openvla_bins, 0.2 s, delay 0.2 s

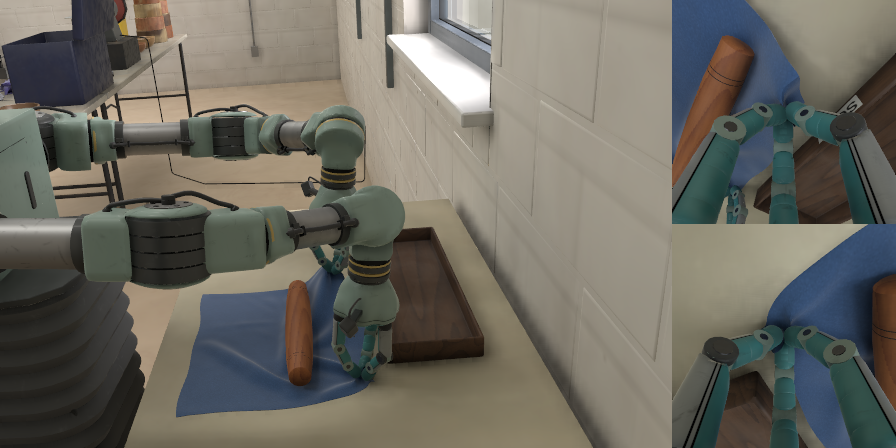R 39 212 998, -4 93 36, -67 -30 69, 2, tips 0 -10 148, 7 4 148, -8 5 148. L -3 71 1198, -4 93 37, 41 -32 85, 0, tips 0 10 147, 5 -3 147, -5 -4 148. Base. Camera 596, -6 -92 -38

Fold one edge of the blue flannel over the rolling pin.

119 116 122 128 128 128 0 128 136 124 118 122 121 136 124 121 128 128 128 128 128 128 50 128 128 128 128 128 128 128 128 128 128 128 128
